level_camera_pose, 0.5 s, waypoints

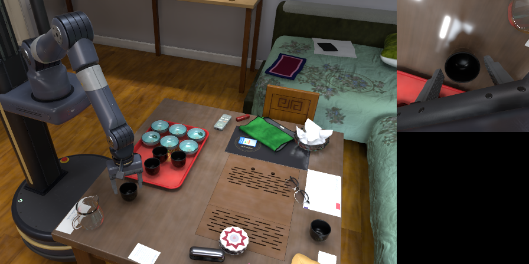R -241 871 835, -1 100 0, -94 -1 -35, 76. Base. Camera 930, 0 60 80, 100 -1 0
R440718459499600500406499465076 B500500500

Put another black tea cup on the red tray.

R440723459499600500406499465054
